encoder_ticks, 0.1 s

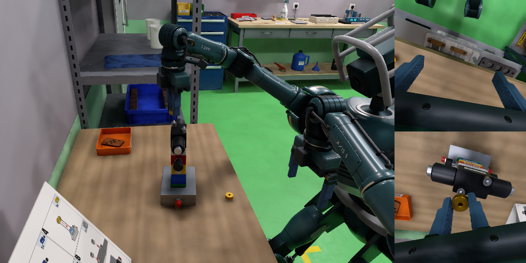R joints 122 24 -100 52 -69 111 -162, 549 -218 286, 0 -1 -100, -20 98 -1, 25. L joints 104 32 -68 124 117 -106 98, 290 94 188, 0 0 -100, 0 100 0, 110. Torso joints 253. Base. Camera 734 556 646, -28 -83 -48, -95 30 3
3440,2321,911,2640,1263,3310,199,25,3236,2416,1270,3458,3384,838,3162,110,253,0,0,2048

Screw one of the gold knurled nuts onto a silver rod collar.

3431,2337,912,2674,1262,3295,216,0,3236,2416,1270,3458,3384,838,3162,110,253,0,0,2048
